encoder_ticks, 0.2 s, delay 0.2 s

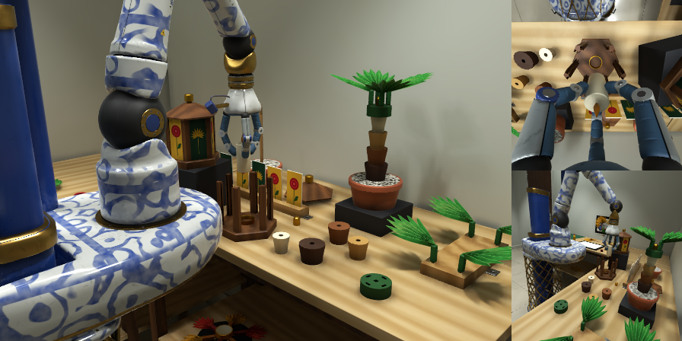R joints -8 12 12 124 -4 44 -38, 398 112 963, 0 -1 -100, 50 87 0, 28, tips 0 -22 146, 19 11 146, -18 11 146. Torso joints 540. Base. Camera -324 -737 1247, 64 71 -29, 74 -67 -2
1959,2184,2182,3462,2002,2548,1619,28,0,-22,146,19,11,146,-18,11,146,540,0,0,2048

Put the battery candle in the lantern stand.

1959,2236,2175,3482,1989,2482,1624,13,0,-8,139,-1,-1,135,2,1,135,540,0,0,2048
